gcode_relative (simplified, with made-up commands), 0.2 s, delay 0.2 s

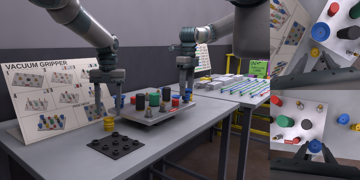R 388 -107 113, 0 0 -100, 0 -100 0, 56. L 516 257 74, 0 0 -100, -78 -63 0, 65. Base. Camera -118 797 340, 66 -72 -21, -74 -68 0

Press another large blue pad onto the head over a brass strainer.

T1 G91 G1 X0.0 Y0.3 Z-6.9 A0.0 B0.0 C0.0 S46.4
T2 G91 G1 X-0.4 Y0.0 Z0.3
